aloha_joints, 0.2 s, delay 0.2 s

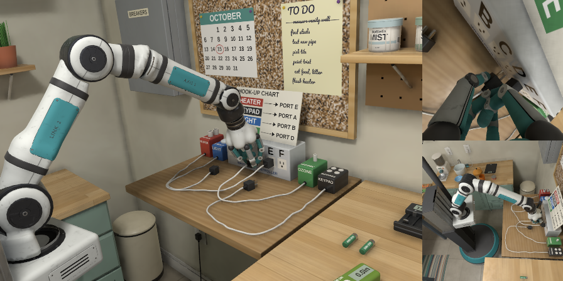R joints 21 29 90 6 39 77, 694 -230 66, 37 -7 -93, -21 -98 -1, 20, tips 0 -21 151, -20 7 93, 10 14 149, -9 14 149, 13 4 122. Torso joints 608. Camera -284 -790 522, 77 56 -32, 56 -82 -10
[0.374, 0.513, 1.570, 0.108, 0.677, 1.344, 0.13, 0.000, -0.021, 0.151, -0.020, 0.007, 0.093, 0.010, 0.014, 0.149, -0.009, 0.014, 0.149, 0.013, 0.004, 0.122, 0.608]

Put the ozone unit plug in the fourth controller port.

[0.373, 0.551, 1.508, 0.109, 0.702, 1.350, 0.03, 0.000, -0.007, 0.145, -0.020, 0.007, 0.093, 0.009, 0.004, 0.145, -0.008, 0.005, 0.145, 0.014, 0.004, 0.121, 0.608]
